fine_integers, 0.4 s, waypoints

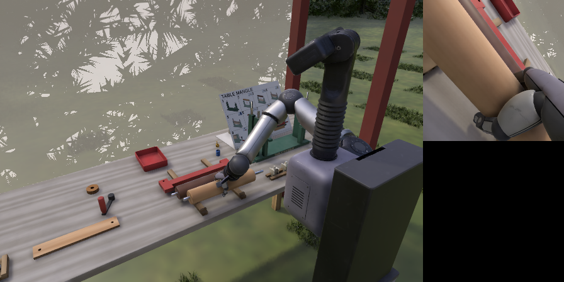R 413 94 47, 0 0 -100, 100 0 0, 20, tips 14 21 102, 17 57 103, 5 49 103, -10 55 101. Base. Camera -372 585 771, 76 -44 -47, -51 -86 -3
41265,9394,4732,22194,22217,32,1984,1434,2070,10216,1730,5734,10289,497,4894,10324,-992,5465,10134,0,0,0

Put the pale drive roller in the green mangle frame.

42370,33,12357,22192,22218,44,476,1663,5569,8706,1680,4210,9932,444,3681,9781,-959,4803,9974,-15,-4,0
